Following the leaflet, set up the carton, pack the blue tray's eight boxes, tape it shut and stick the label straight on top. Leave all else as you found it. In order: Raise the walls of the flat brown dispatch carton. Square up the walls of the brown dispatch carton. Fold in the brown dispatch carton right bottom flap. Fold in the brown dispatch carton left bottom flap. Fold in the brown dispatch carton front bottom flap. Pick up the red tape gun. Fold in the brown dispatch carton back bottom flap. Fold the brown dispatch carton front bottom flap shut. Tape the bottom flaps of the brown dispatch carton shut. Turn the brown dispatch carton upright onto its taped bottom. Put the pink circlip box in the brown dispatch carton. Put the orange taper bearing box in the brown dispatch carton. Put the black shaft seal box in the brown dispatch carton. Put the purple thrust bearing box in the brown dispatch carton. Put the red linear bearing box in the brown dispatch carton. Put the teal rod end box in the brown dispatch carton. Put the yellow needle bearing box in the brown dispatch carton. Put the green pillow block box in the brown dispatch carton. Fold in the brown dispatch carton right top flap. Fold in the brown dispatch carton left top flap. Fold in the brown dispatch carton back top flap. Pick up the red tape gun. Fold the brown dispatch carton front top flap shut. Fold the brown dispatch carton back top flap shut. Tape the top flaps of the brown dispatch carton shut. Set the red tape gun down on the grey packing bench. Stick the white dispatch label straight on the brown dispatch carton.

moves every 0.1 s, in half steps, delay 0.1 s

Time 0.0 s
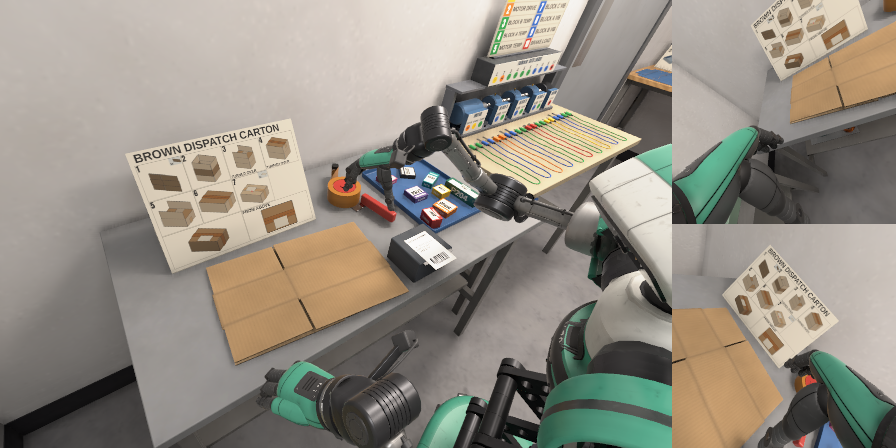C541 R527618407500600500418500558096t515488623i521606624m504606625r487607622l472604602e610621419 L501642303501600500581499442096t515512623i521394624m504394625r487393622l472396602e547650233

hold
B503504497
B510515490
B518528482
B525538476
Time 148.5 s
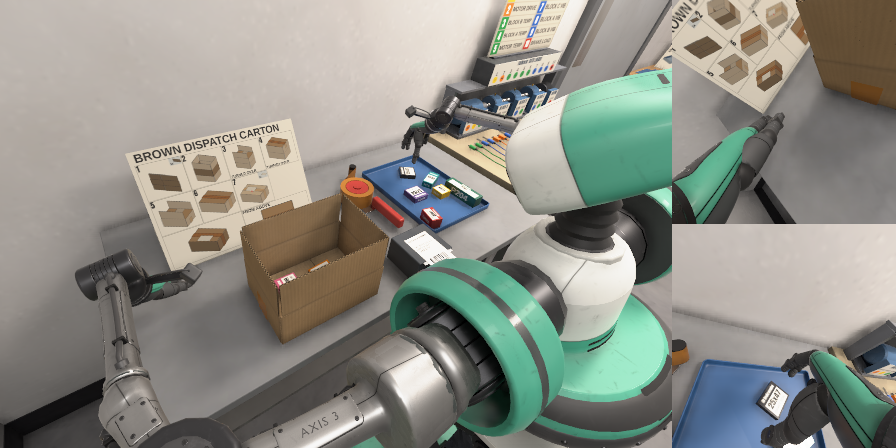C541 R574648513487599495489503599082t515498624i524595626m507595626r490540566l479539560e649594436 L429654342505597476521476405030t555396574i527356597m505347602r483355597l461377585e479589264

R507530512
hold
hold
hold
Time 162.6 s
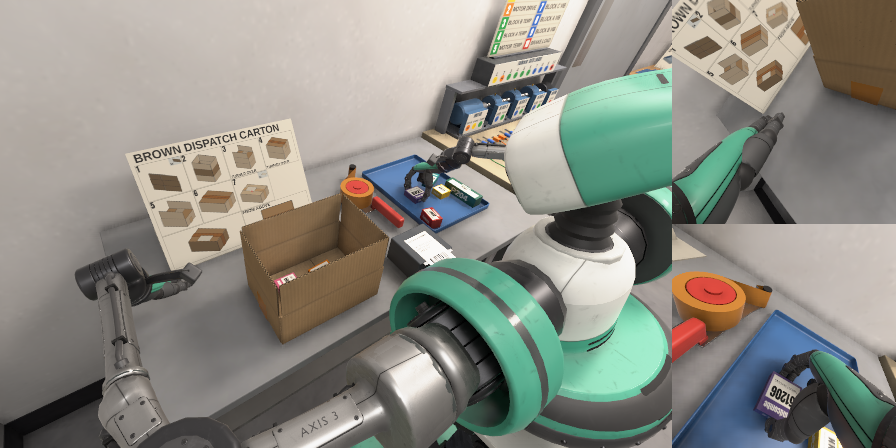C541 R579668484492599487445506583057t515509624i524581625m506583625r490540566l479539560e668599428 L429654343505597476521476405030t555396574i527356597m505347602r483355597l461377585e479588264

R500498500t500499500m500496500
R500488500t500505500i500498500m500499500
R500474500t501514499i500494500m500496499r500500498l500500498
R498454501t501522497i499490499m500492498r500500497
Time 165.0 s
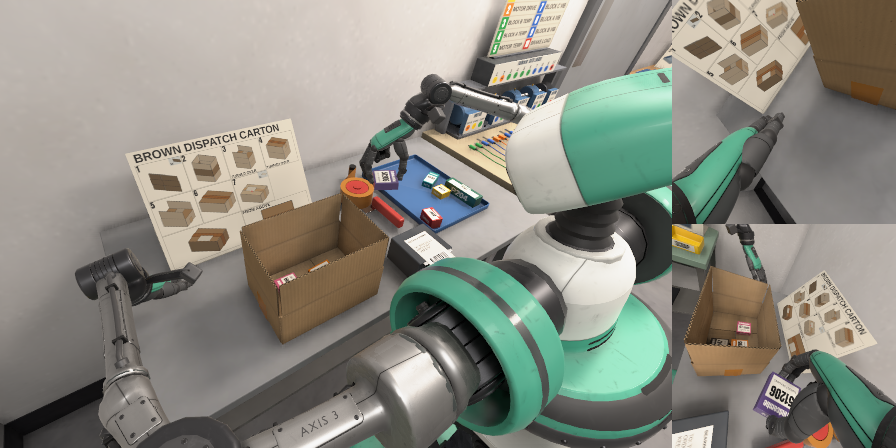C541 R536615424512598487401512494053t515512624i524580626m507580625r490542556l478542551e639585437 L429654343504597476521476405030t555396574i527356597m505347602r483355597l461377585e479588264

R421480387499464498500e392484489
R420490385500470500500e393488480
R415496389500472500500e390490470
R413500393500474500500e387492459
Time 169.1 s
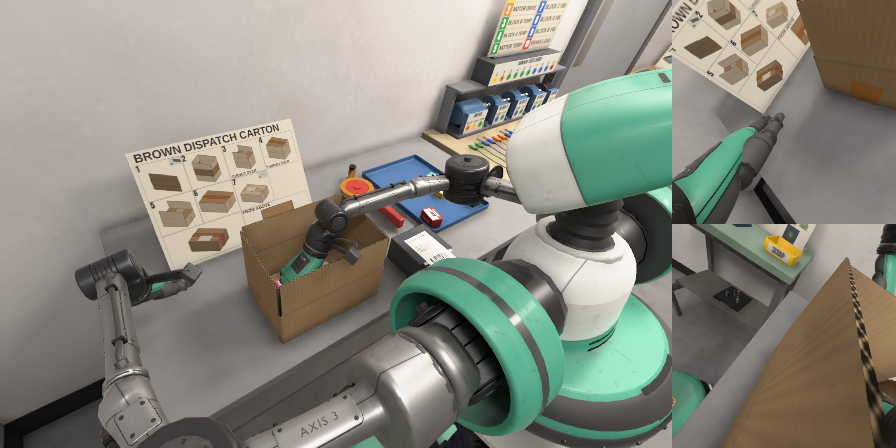C541 R496666364519598495418513444071t515503624i524589626m506589625r490543559l478540553e582607415 L429654343505597476521476405030t555396574i527356597m505347602r483355597l461377585e479588264

R502468499502500499500r500501504l501498503
R501418502r500501503l501499503
R501380502502500499500r500500502
R501368502l500500502e495430507
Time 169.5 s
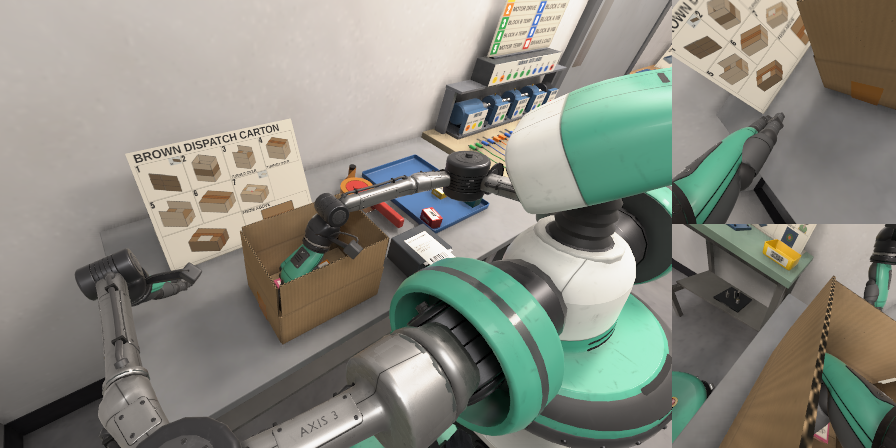C541 R496658365519598496418513444075t515502624i524591625m506591625r490541564l479538557e582604416 L429654343505597476521476405030t555396574i527356597m505347602r483355597l461377585e479588264

R500366500r500499501e496412501
R500366500m500499501l500500501e496402495
R507370509t500506500i500494500m500493501r500500501e508404497
R523382523t500512500i500488500m500488500e526418507
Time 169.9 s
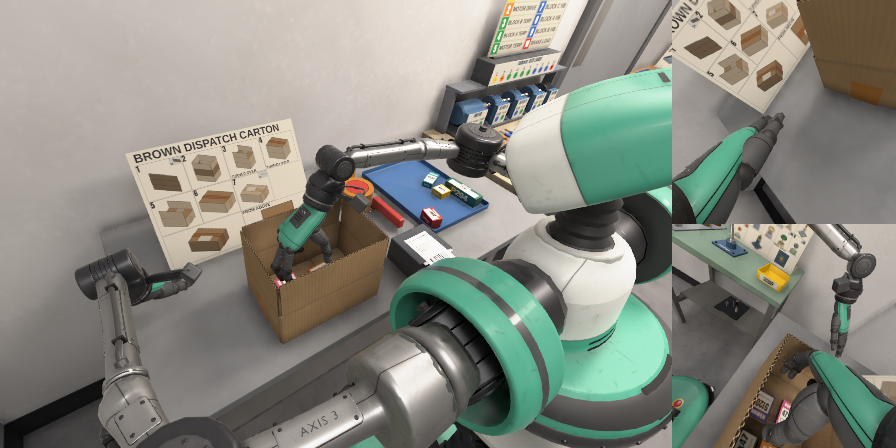C541 R496631365519598496418514444075t515502624i524591625m506591625r490540566l478538559e582587417 L429653343505597476521476405030t555396574i527356597m505347602r483355597l461377585e479588264

R548410548498502501500t500512500i500488500m500488500
R577452575500504503500t500509500i500495500m500495500
R592482591501504502500t500503500i500496500m500497500e602502568
R598496596501504502500t500498500i500499500m500499500e607510561
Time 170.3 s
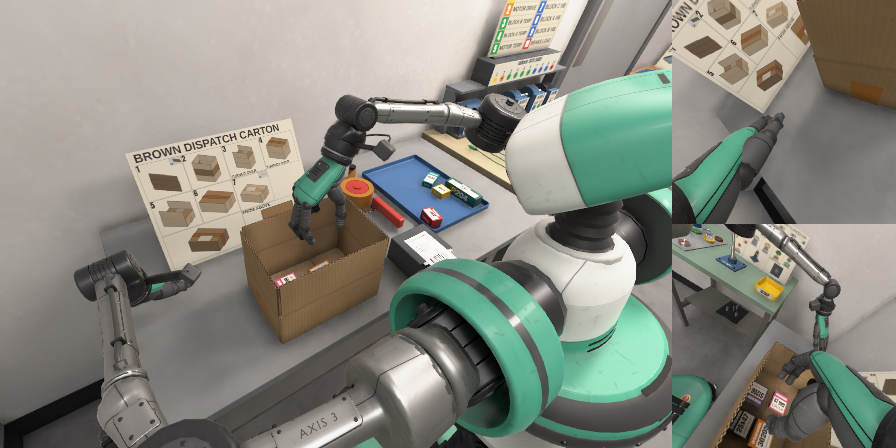C541 R505612374518598496417513445050t515514625i524579625m506579626r490540566l478539559e592575423 L429654342505597476521476405030t555396574i527356597m505347602r483355597l461377585e479588264

R597500594501504502500t500503499i500496499m500496499r500500499e612514552
R597502594500504500500t500502500i500499500m500499500r500499500e613516541
R599506593502504499500t500506500i500497500m500497500r500500499e613520531
R599512593503504500500t499500500i500501500m500501500r500500501e613522521
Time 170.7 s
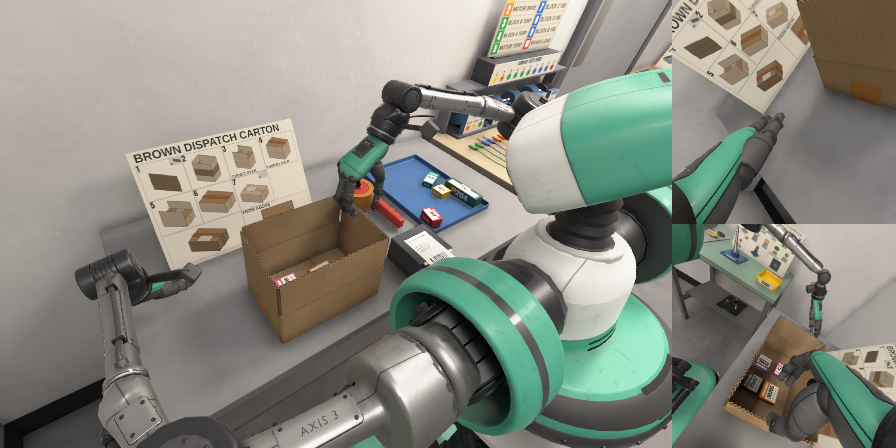C541 R528611396515599496415511448045t515517624i524577625m506576625r490540566l478539559e622579435 L429654343505597476521476405030t555396574i527356597m505347602r483355597l461377585e479588264

R596524593501504502500t500499500i500501500e614532512
R593536592502506503500t500498500m500502500e611532502
R592550588502508503500e611532492
R590558585502508503500
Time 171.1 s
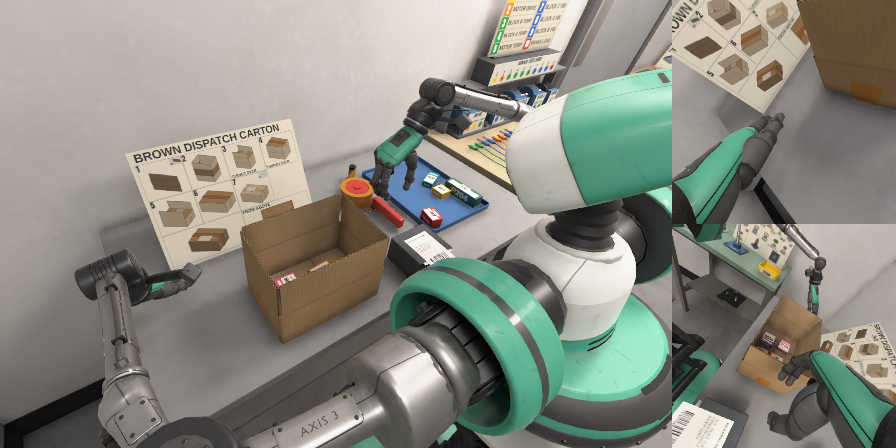C541 R545615413513599497413510451045t515517624i524577625m506577625r490540566l478539559e640583437 L429654343505597476521476405030t555396574i527356597m505347602r483355597l461377585e479588264

R587562582504508502500
R586564580504508502500
R586560583504508505500
R586562583504508505500
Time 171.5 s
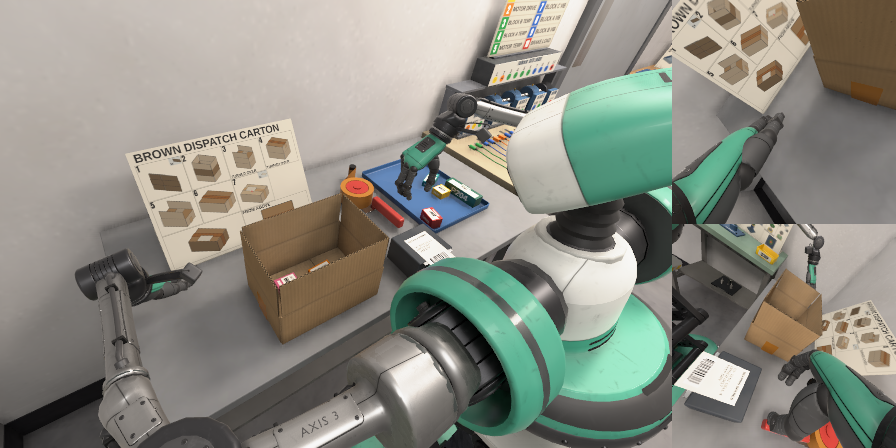C541 R563628430510599499410508457046t515516624i524577625m506577625r490540567l478539559e661590432 L429654343505597476521476405030t555396574i527356597m505347602r483355597l461377585e479588264

R584566581504508505500
R581570577504508505500
R564566559504506502500
R538556536
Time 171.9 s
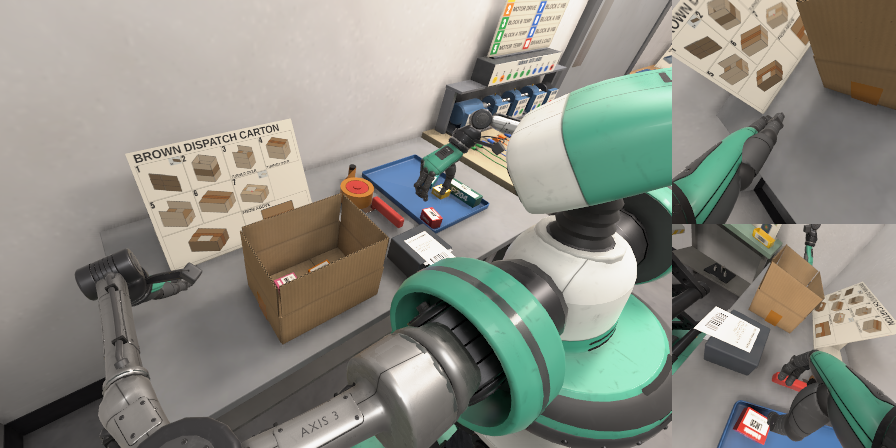C541 R580642447506600500407505463046t515516624i524577625m506577625r490540567l478539559e675594424 L429654343505597476521476405030t555396574i527356597m505347602r483355597l461377585e479588264

R518538516
hold
hold
R499498498
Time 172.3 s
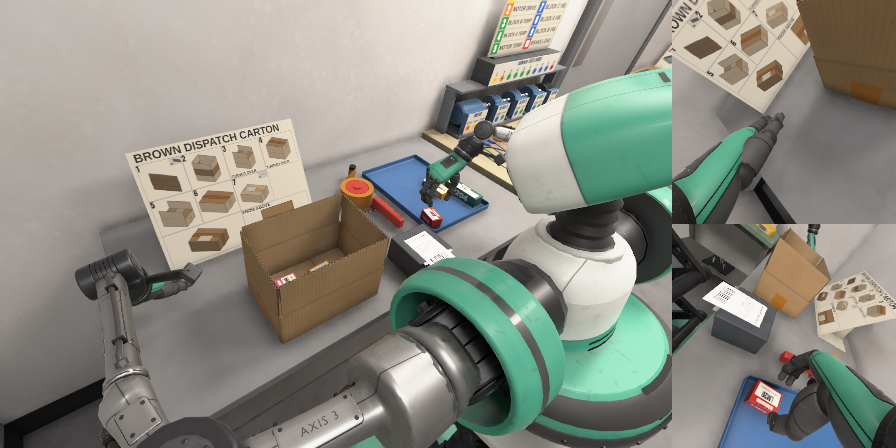C541 R586650452506600501407506464046t515516624i524577625m506577625r490540567l478539559e677596422 L429654343505597476521476405030t555396574i527356597m505347602r483355597l461377585e479588264

hold
hold
R496510498498496507500t500497500i500503500m500503500
R493522495496492511500t500495500i500505500m500505500
R495538497496494508500
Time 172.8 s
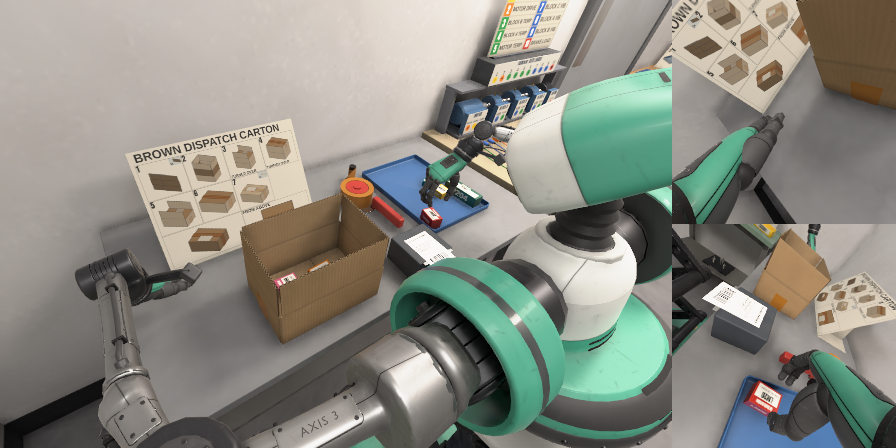C541 R585651452504600501407504463047t515516624i524578625m506578625r490540567l478539559e677596422 L429654343505597476521476405030t555396574i527356597m505347602r483355597l461377585e479588264

R499546498e495502504
R500548500
R501540502
R502528499
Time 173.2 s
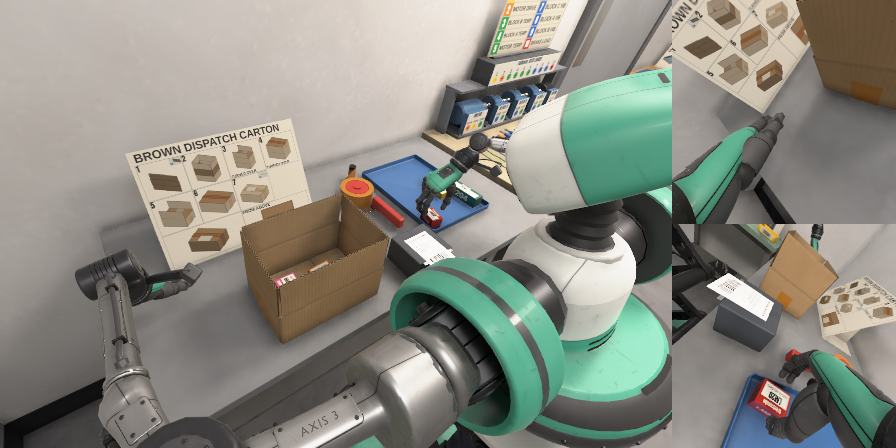C541 R585660452500600499408500460055t515512624i524582625m506582625r490540567l478539559e676597423 L429654343505597476521476405030t555396574i527356597m505347602r483355597l461377585e479588264

R502516499
hold
hold
hold
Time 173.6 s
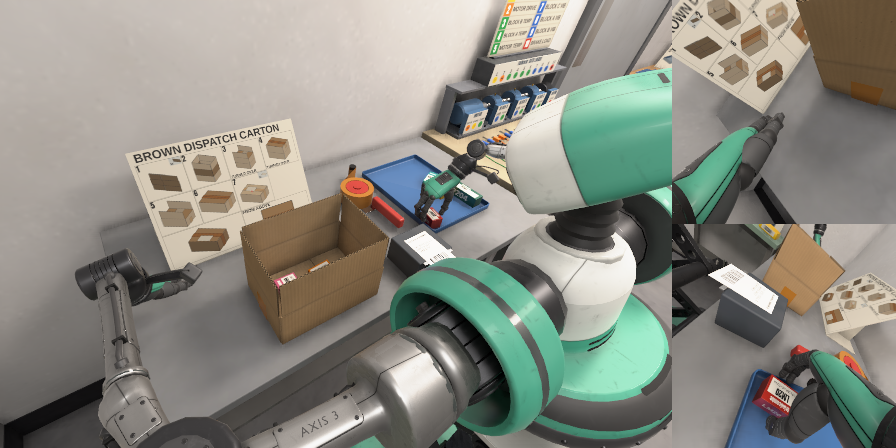C541 R585664451500600499408500460055t515512624i524582625m506582625r490540567l478539559e676598423 L429654343505597476521476405030t555396574i527356597m505347602r483355597l461377585e479588264

Rt500506500i500495500m500495500
hold
Rt500506500i500495500m500495500
Rt500504500i500495500m500495500
Rt500504500i500495500m500495500
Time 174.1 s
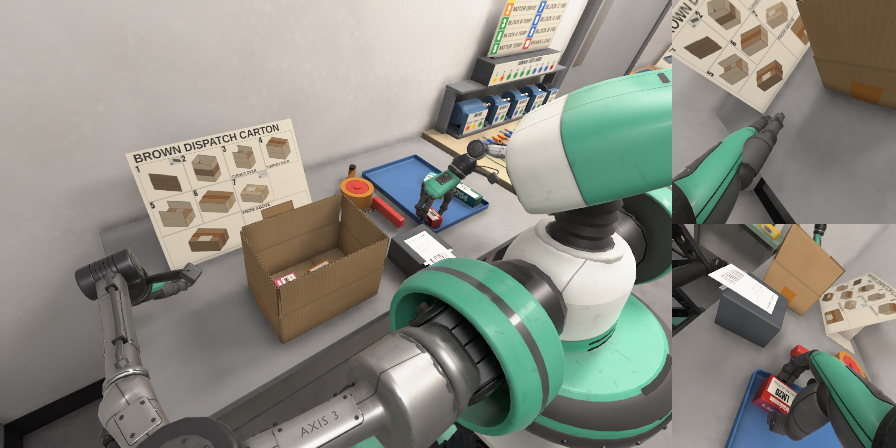C541 R585664451500600499408500460045t515517624i524577625m506577625r490540567l478539559e676598423 L429654343505597476521476405030t555396574i527356597m505347602r483355597l461377585e479588264

Ri500495500m500495500
Rt500504500i500495500m500495500
Rt500501500i500495500m500495500
Rt500503500i500499500m500499500r500500499
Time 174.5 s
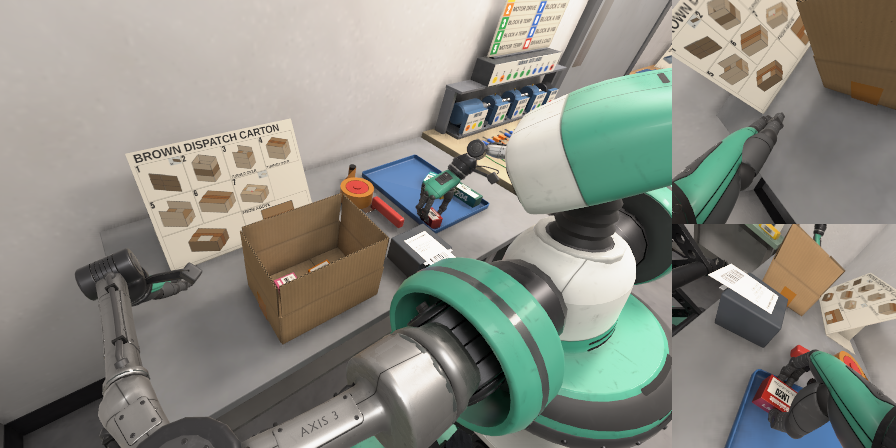C541 R585664451500600499408500460035t515520625i524571626m506571626r490540567l478539559e676598423 L429654343505597476521476405030t555396574i527356597m505347602r483355597l461377585e479588264

Rt501511498i499496499m500496498r500500498l501501499
Rt501519495i499493498m500493497r500500497l501501497
Rt502521495i499491498m500492497r500500497
R500492500t501521495i499489498m499490497r500500497l501500497
R500482500t501520495r500500497
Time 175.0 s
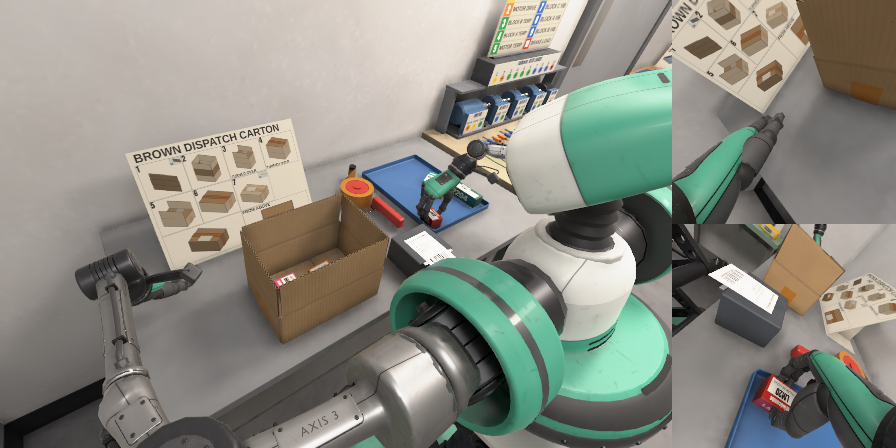C541 R585664451500600499408500460033t515522624i524570625m507570625r490540564l479540557e676598423 L429654343505597476521476405030t555396574i527356597m505347602r483355597l461377585e479588264

R500464500r500500497l500500498
R500446500t502520495r500500497l500500498
R500448500
R499472498r500501497l500501498
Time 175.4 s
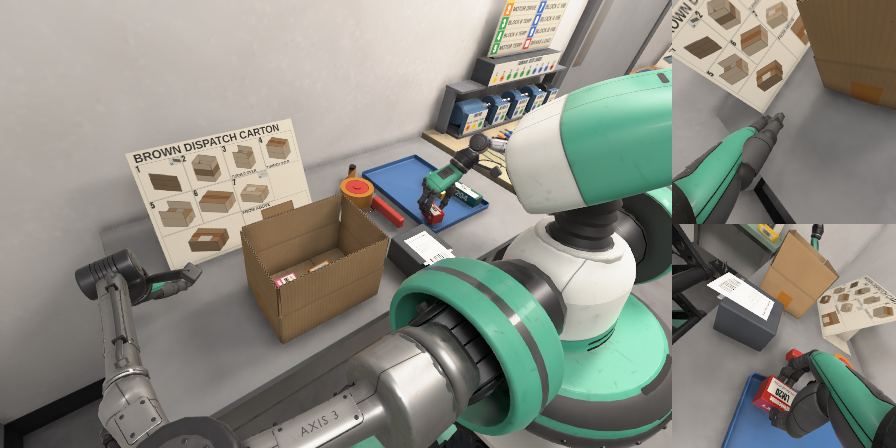C541 R585657452500600499408500460033t515522624i524570626m506570625r490540560l479540554e677597423 L429654343505597476521476405030t555396574i527356597m505347602r483355597l461377585e479588264

hold
hold
Rm500490497r500501499l500501499
R489474489500498500500
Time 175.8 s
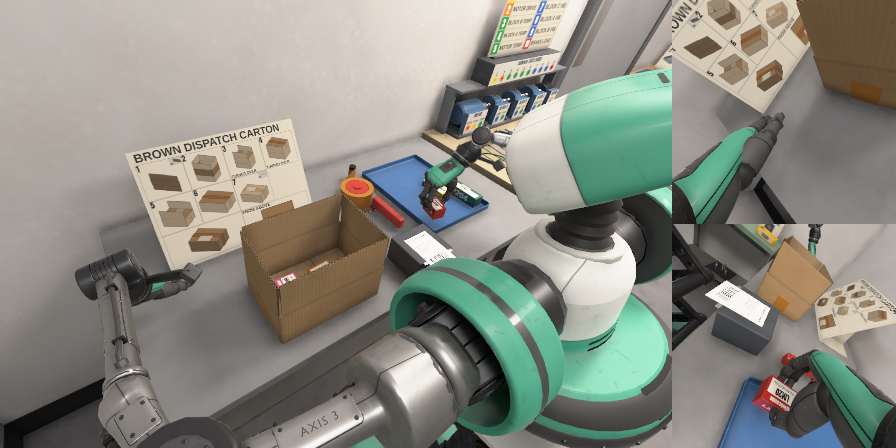C541 R585654451500600499408500460033t515522624i524570626m506570625r490541557l479541552e677596423 L429654343505597476521476405030t555396574i527356597m505347602r483355597l461377585e479588264

R470432468
R447408445502496499500r499501499l500501499
R430414428502494499500
R420426418500492497500e449482532
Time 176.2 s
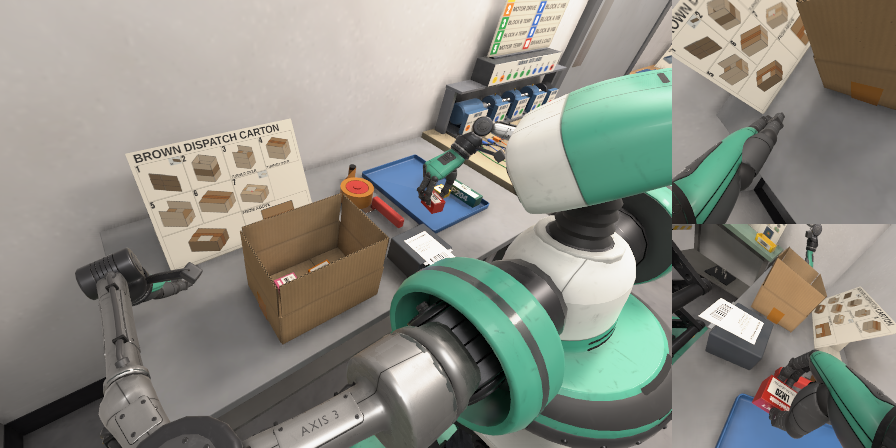C541 R579643446501600500409500459033t515522624i524570626m506570625r490542557l478542551e675594424 L429653343504597476521476405030t555396574i527356597m505347602r483355597l461377585e479588264

R416432413500492497500e439478535
R416434413502492499500e430476534
R418434412500492500500e424476532
R418434412500492500500e411472529
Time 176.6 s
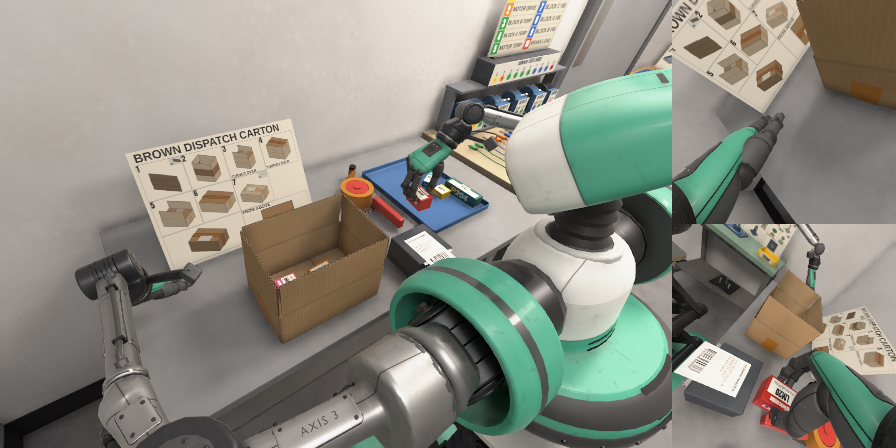C541 R562628428503600501411503454033t515522624i524570626m506570625r490542556l478542551e663590431 L429654343505597476521476405030t555396574i527356597m505347602r483355597l461377585e479588264

R416438413499492498500e403470525
R412444411500492500500e394464517
R411458407502494499500e389464508
R407470408502494499500e385468499
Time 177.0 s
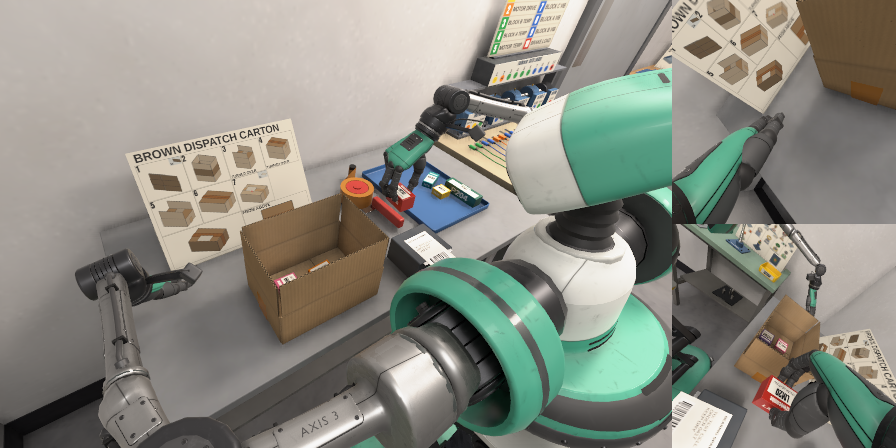C541 R544616410504600501414504448033t515522624i524570626m506570625r490542556l478542551e643584436 L429654343505597476521476405030t555396574i527356597m505347602r483355597l461377585e479588264

R401484410e382472489
R400500411498496501500e381478479
R403508409501496502500e387482469
R420538421501496502500e405500470
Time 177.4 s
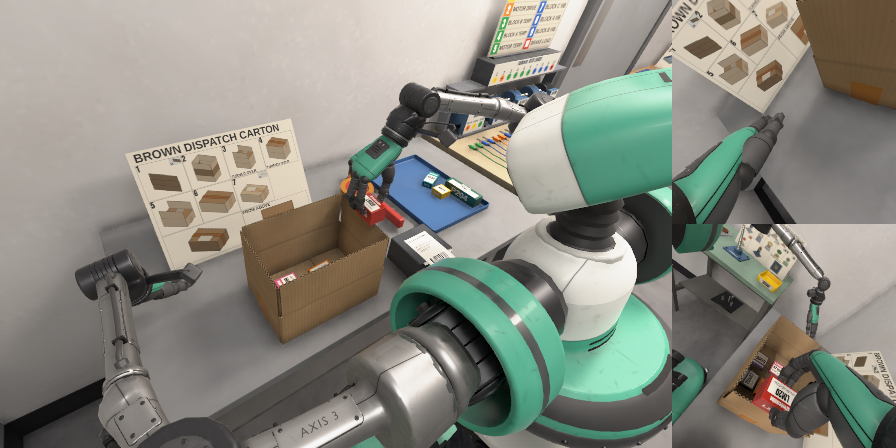C541 R524612390505600502416506445033t515522624i524570626m506570625r490542556l478542551e617577434 L429654343504597476521476405030t555396574i527356597m505347602r483355597l461377585e479588264

R445576444e440522481
R472614468e468544495
R493632485e491556505
R505638493e501560507
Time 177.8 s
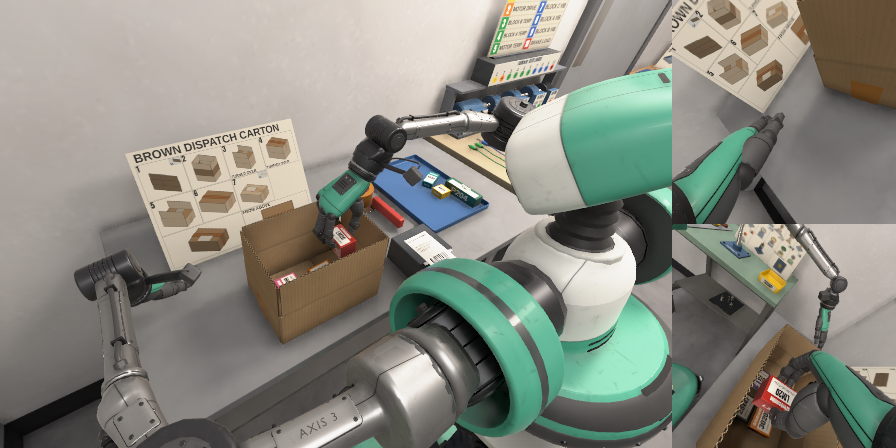C541 R511626377506600503417506444033t515522624i524570626m506570625r490542556l478542551e602580430 L429654342505597476521476405030t555396574i527356597m505347602r483355597l461377585e479588264

R509638495e501560504
R508618494e498550501
R505578496
R503542500
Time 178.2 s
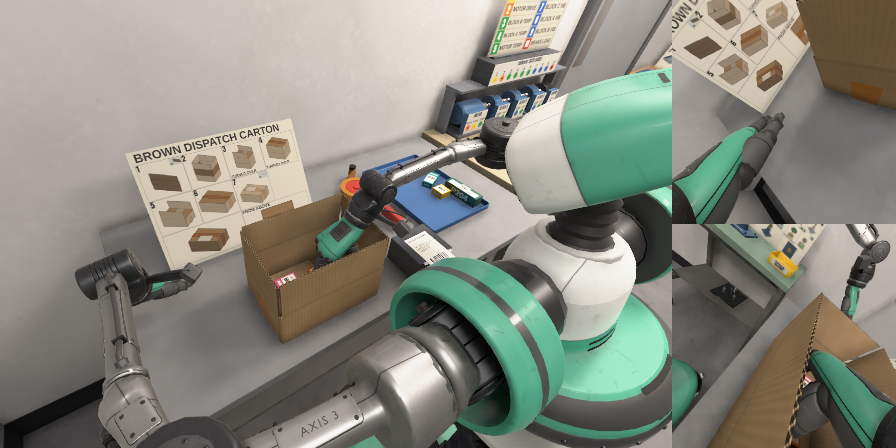C541 R512653375505600502417506444033t515522624i524570626m506570625r490542556l478542551e601592430 L429654343505597476521476405030t555396574i527356597m505347602r483355597l461377585e479588264

R501520502
R501510502
hold
hold
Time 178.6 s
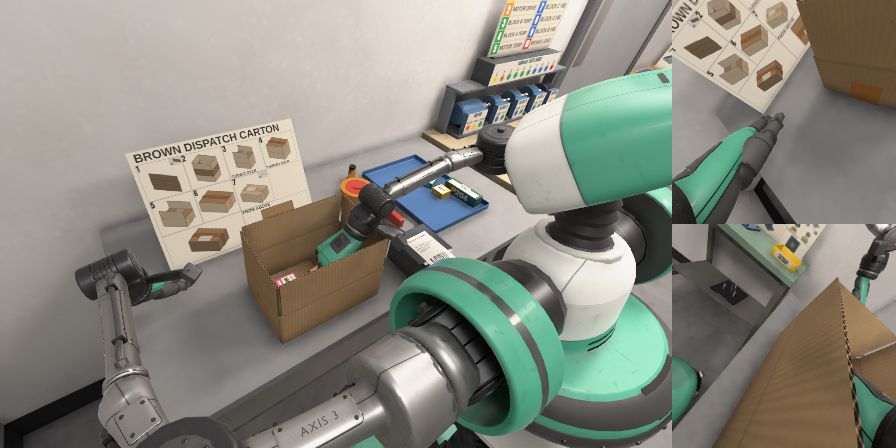C541 R512659375505600502417505444033t515522624i524570626m506570625r490542556l478542551e601595430 L429654343505597476521476405030t555396574i527356597m505347602r483355597l461377585e479588264

hold
Rt501510498i499494499m500495499
Rt500499500i500499500m500499500
Ri500501500m500501500
Rt500499500i500502500m500502500
Rt500499500i500503500m500502500
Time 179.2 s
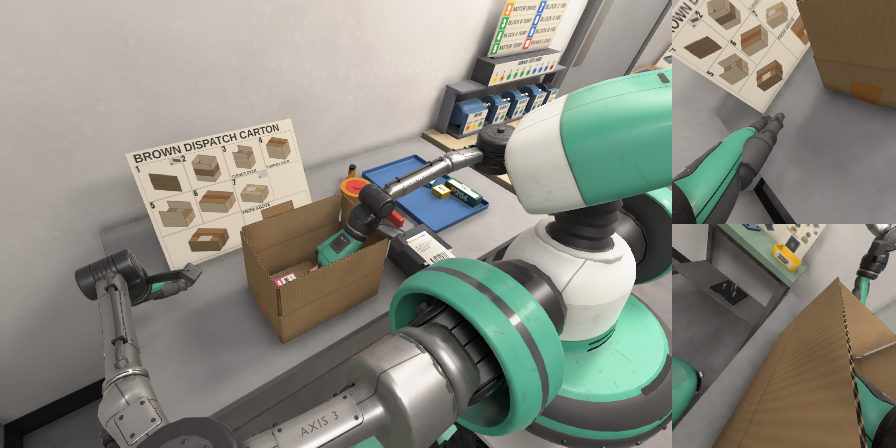C541 R512659376505600502417505444036t515520624i524571626m506571626r490542556l478542551e601595430 L429654343505597476521476405030t555396574i527356597m505347602r483355597l461377585e479588264

Rt500498500i500503500m500503500
Rt500492500i500508500m500508500r500500503l501498502
Rt500494500r500499504l500499502
Rr501497504l500499504
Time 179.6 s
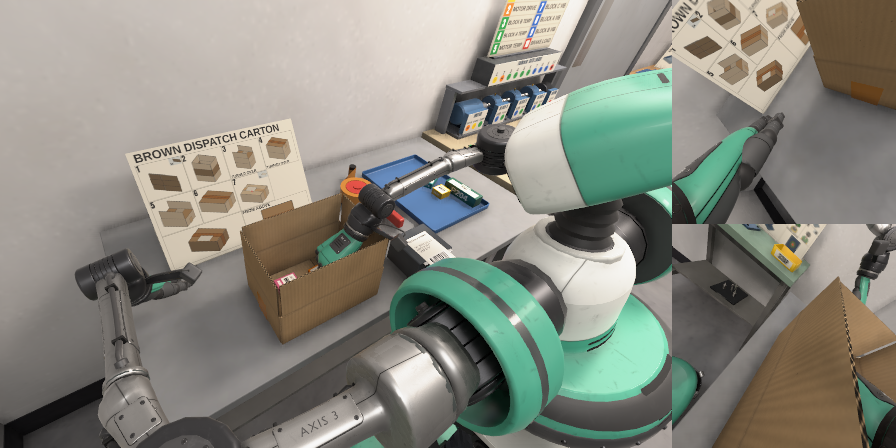C541 R512659376505600502417505444047t515516624i524578626m506578626r490542558l478541552e601595430 L429654343505597476521476405030t555396574i527356597m505347602r483355597l461377585e479588264

Rr500499505l500499503
Rr500500504l501498504
Rr500501503l501498503
R502470499r500500502l501499504
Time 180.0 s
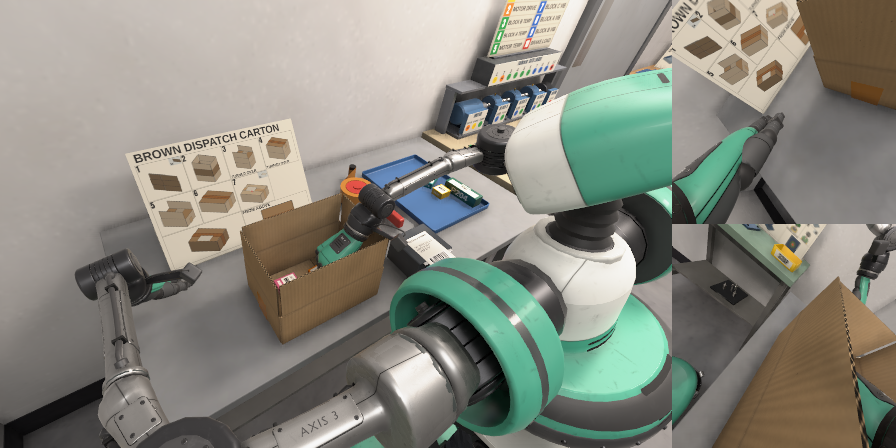C541 R512659376505600502417505444052t515513624i524580626m506581626r490541563l478539556e601595430 L429654343505597476521476405030t555396574i527356597m505347602r483355597l461377585e479588264

R500416500r500500502l500500502
R500374500e507440502
R500360500l500500501e503436498
R501360502e503438495
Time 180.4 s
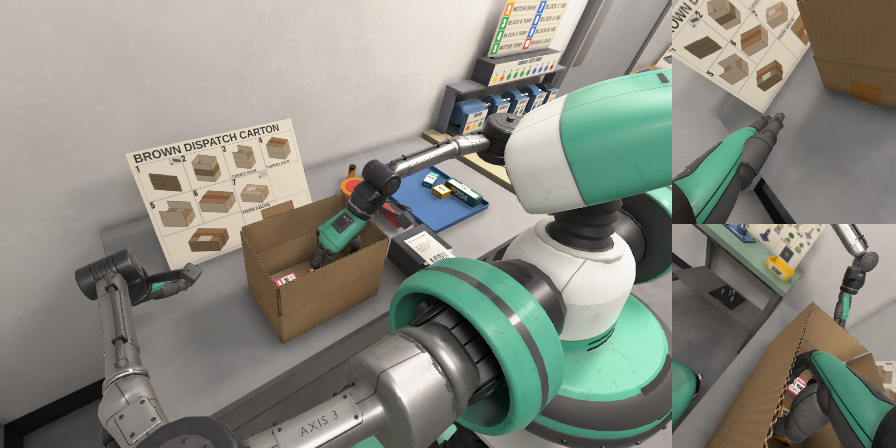C541 R512641376504600502417505444052t515513624i524581626m506581626r490541565l478539559e602589431 L429654343505597476521476405030t555396574i527356597m505347602r483355597l461377585e479588264

R503362508e505444493
R518384532500504500500t500495500i500505500m500505500e524454501
R542420569499510498500e559472517
R562456601499514498500
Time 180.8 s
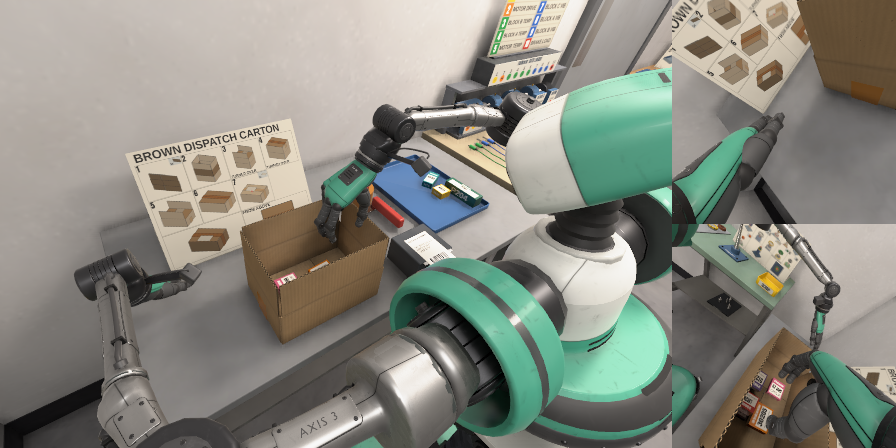C541 R514615380504600503416505446057t515511624i524583626m507583626r490541566l479539560e605577430 L429654342505597476521476405030t555396574i527356597m505347602r483355597l461377585e479588264

R573482616500516500500
R576500619502518499500
R573506618500520497500e600516513
R572512617500522497500e596516506
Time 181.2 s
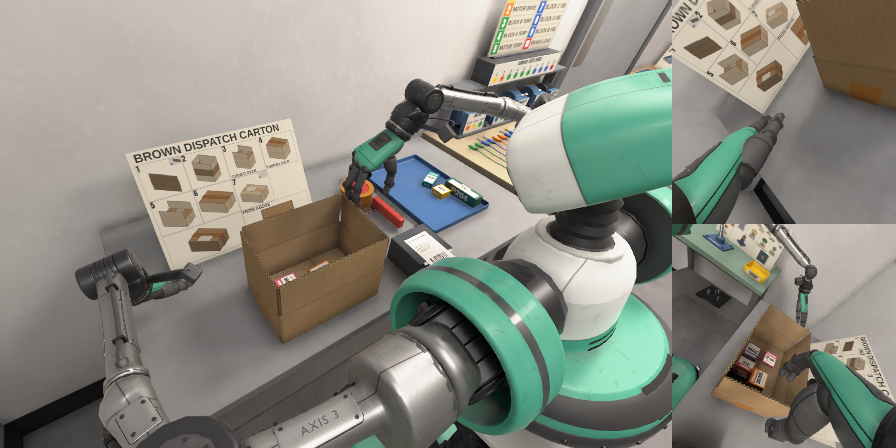C541 R531612407505600502409505458062t515509624i524585626m507585626r490541566l479539560e630579436 L429654343505597476521476405030t555396574i527356597m505347602r483355597l461377585e479588264

R572520617500526497500e591520499
R573532616500528497500e589520494
R572536614502532499500
R571542612502534499500
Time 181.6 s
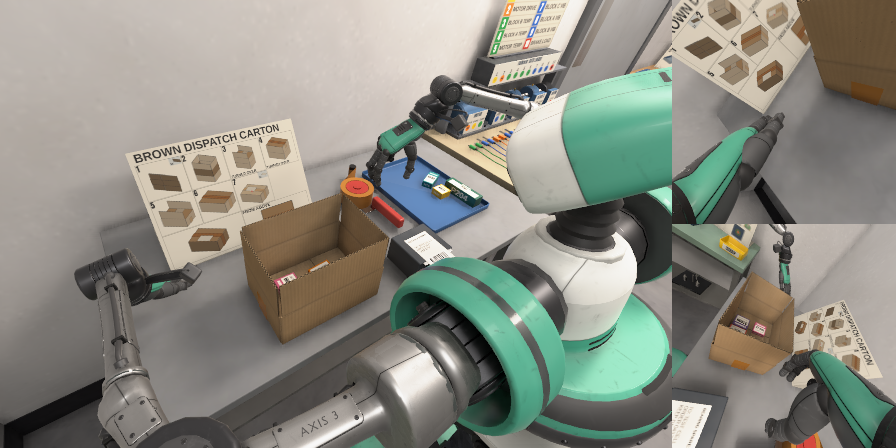C541 R546618431506600500403506477062t515509624i524585626m507585626r490541566l479539560e649583435 L429654343505597476521476405030t555396574i527356597m505347602r483355597l461377585e479588264

R568540612502534499500
R568542612500532497500
R569542611500532497500
R569542611502534499500e539512485
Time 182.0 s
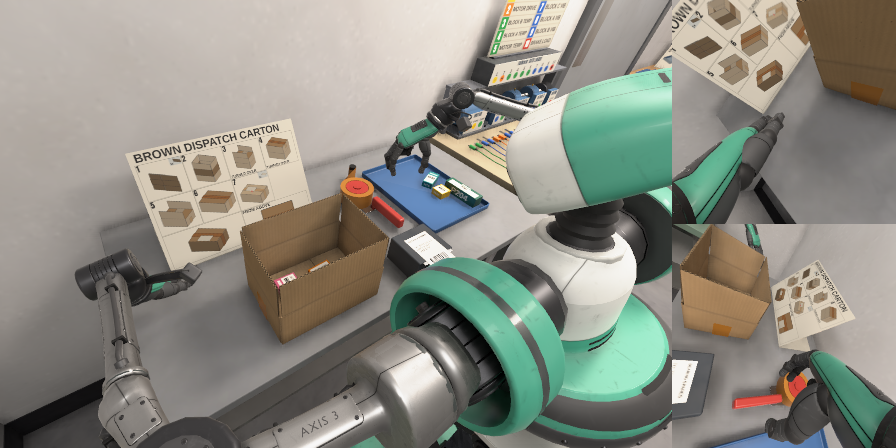C541 R559625452507600499400507498062t515509624i524585626m507585626r490541566l479539560e659587433 L429654343505597476521476405030t555396574i527356597m505347602r483355597l461377585e479588264

R569540611502534499500e536508484
R569540611502534499500e524508489
R571542612500534500500e515510493
R569540611500534500500e508508497
